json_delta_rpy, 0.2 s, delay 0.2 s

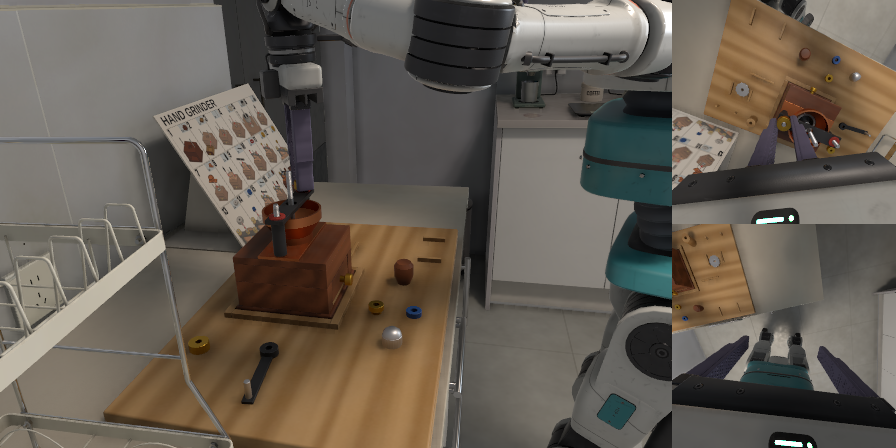R 305 7 347, 0 0 -100, 0 -100 0, 128. L 448 431 185, 0 0 -100, -79 61 0, 25. Base. Camera -36 998 415, 56 -74 -38, -81 -58 -5

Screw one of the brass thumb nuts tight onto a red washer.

{"left": {"rotation": {"roll": 0.0, "pitch": 0.0, "yaw": -23.8}, "grip": 0.00}}
